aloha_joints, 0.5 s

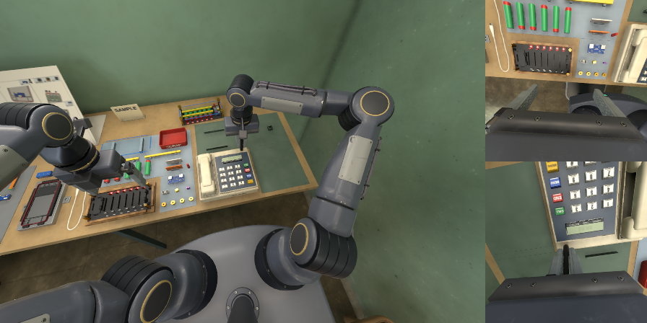R joints 24 55 72 97 -64 89 -114, 455 -95 76, -1 0 -100, 5 100 0, 11. L joints -28 -11 -19 116 -24 79 15, 301 265 178, 0 0 -100, 0 -100 0, 110. Torso joints 409. Base. Head -12 57. Camera 41 -14 607, 53 -11 -84, -20 -98 0
[-0.482, -0.192, -0.323, 2.016, -0.414, 1.385, 0.259, 1.00, 0.415, 0.952, 1.254, 1.685, -1.115, 1.557, -1.996, 0.10, 0.409, 0.000, 0.000, 0.000, -0.203, 0.999]

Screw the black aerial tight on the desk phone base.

[-0.482, -0.192, -0.323, 2.016, -0.414, 1.386, 0.259, 1.00, 0.357, 0.828, 1.092, 1.691, -0.997, 1.430, -0.919, 0.07, 0.409, 0.000, 0.000, 0.000, -0.203, 0.999]
